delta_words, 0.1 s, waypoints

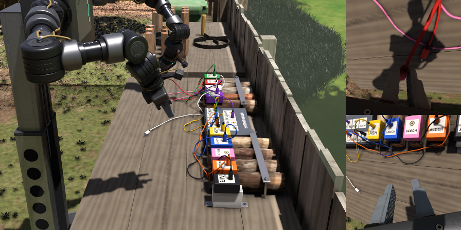R -15 556 1252, 35 85 40, 30 31 -90, 27. L -55 745 2093, -28 91 31, -51 13 -85, 13. Base. Camera 1701, 0 42 91, 100 0 0

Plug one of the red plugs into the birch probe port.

R right 0 tipaway 0 L right 6 up 21 near 2 tipnear 1 ccw 2 tipright 9 close 13 B500500500
